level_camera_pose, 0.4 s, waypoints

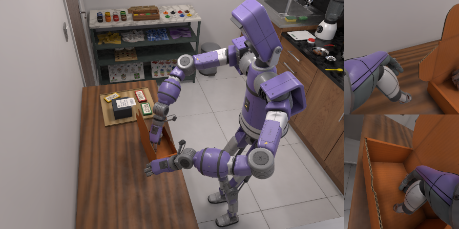R -58 1172 1010, 3 100 7, -39 7 -92, 38, tips 15 19 125, 21 71 124, 4 72 124, -13 75 121. L -47 1057 777, -15 90 40, 97 6 23, 60, tips 15 -9 125, 21 -85 125, 4 -84 125, -13 -85 121. Base. Camera 2030, 2 67 74, 100 -2 0
R485793503503600507461507408038t500500500i500500500m500500500r500500500 L488764444485590540597506523060t500500500i500500500m500500500r500500500 B500500500

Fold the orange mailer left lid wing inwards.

R486796503504600508461509409042i499506502m500504502 L485765444484590540597507524060
